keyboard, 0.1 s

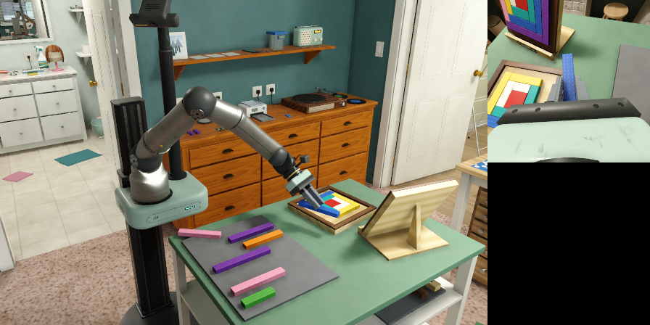R 249 678 1205, 62 63 -46, -60 0 -80, 23. Base. Camera 783, -1 40 92, 100 2 0

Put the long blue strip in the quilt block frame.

> d5 f2 w17 e4 x11
